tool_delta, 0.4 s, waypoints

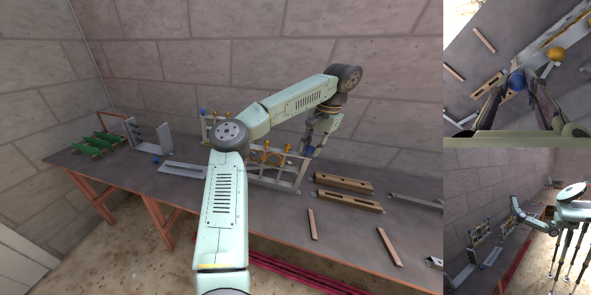R 333 319 452, 0 100 0, -53 0 85, 30. Base. Head 4 35. Camera 559, 0 57 82, 100 0 0

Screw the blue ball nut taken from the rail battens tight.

R499501500500500445510 B500500500
